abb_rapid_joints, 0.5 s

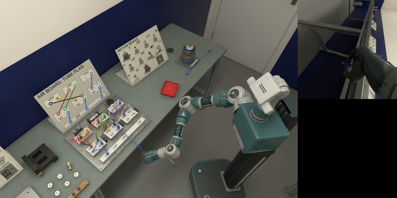R joints 43 28 -77 94 -14 -72 21, 598 -87 743, 49 -66 -58, 79 62 -4, 2, tips 16 33 107, 19 56 108, 7 44 66, -9 41 58, -21 40 53. Torso joints 656. Base. Camera 638 520 2100, -8 -61 -79, -99 12 0
MoveAbsJ [42.6,27.7,-77.1,93.6,-14.3,-72.3,20.9], vmax, fine, tool0;
g_MoveTo 1.6;
Set_thumb [16.5,33.1,107.5];
Set_index [19.1,55.9,108.4];
Set_middle [6.6,43.5,65.7];
Set_ring [-9.5,40.8,58.3];
Set_little [-21.3,40.5,52.7];
Set_torso [656.3];
Set_base [0.0,0.0,0.0];

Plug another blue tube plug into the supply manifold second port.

MoveAbsJ [50.3,32.0,-74.0,110.0,-3.3,-79.3,10.5], vmax, fine, tool0;
g_MoveTo 0.2;
Set_thumb [19.2,47.4,99.1];
Set_index [21.7,42.9,99.9];
Set_middle [6.6,44.0,63.3];
Set_ring [-10.2,43.0,55.6];
Set_little [-21.4,41.5,51.0];
Set_base [0.1,0.1,0.0];
